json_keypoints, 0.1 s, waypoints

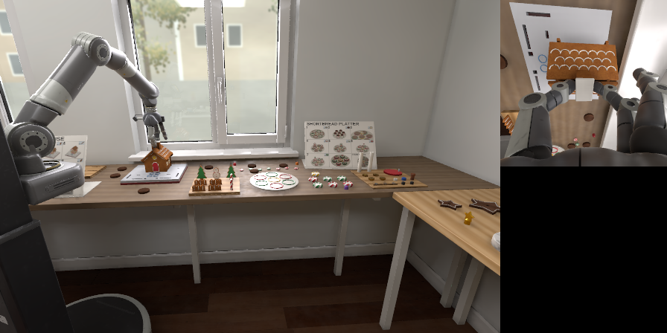R 671 3 183, 5 4 -100, 92 37 7, 28, tips 0 -26 175, 30 94 176, 0 25 178, -30 105 172. Base. Camera -480 -961 505, 90 31 -32, 32 -95 -1
{"arm": {"points": [664.1, -2.8, 302.7, 648.5, -6.4, 181.4, 692.8, 11.5, 184.6], "thumb": [0.0, -26.4, 175.5], "index": [30.3, 94.4, 175.7], "middle": [0.0, 24.7, 177.8], "ring": [-30.3, 105.0, 172.1]}, "base": [0.0, 0.0, 0.000]}

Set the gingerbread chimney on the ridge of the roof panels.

{"arm": {"points": [664.2, -3.0, 303.4, 641.7, -9.4, 181.5, 700.0, 14.3, 185.8], "thumb": [0.0, -34.4, 175.5], "index": [30.3, 113.4, 165.7], "middle": [0.0, 32.0, 177.8], "ring": [-30.3, 116.0, 164.1]}}
